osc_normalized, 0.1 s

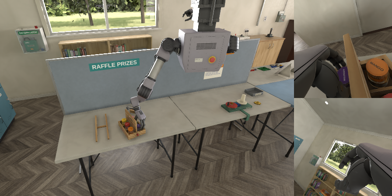R 645 -37 1632, 41 68 -61, 48 40 78, 15, tips 15 25 124, 22 68 126, 5 43 74, -11 40 66, -27 38 59. L 23 455 833, -13 16 -98, 75 66 0, 55, tips 15 -12 124, 24 -82 125, 5 -82 125, -12 -41 60, -27 -39 55. Base. Camera -1132 416 1789, 86 -3 -50, -5 -100 -2

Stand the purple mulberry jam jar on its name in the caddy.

[0.000, 0.000, 0.000, 0.000, 0.000, 0.000, 0.67, 0.000, 0.000, 0.000, 0.000, 0.000, 0.000, 0.000, 0.000, 0.000, 0.000, 0.000, 0.000, 0.000, 0.000, 0.000, 0.000, 0.000, 0.000, 0.000, 0.000, 0.000, -0.22, 0.000, 0.000, 0.000, 0.000, 0.000, 0.000, 0.000, 0.000, 0.000, 0.001, -0.003, 0.006, 0.000, 0.000, 0.000, 0.000, 0.000, 0.000]
